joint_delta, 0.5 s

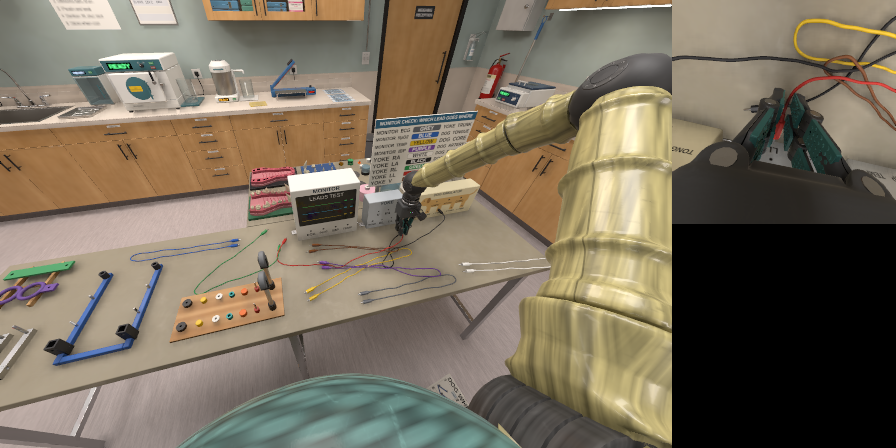R joints 130 43 10 98 -58 -42 21, 727 -490 856, 2 0 -100, 3 100 0, 11. Torso joints 660. Base. Head -16 42. Camera 131 -24 1515, 71 -21 -67, -28 -96 0

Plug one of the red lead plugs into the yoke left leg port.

R469491534456515479485489 B500500500 E501500
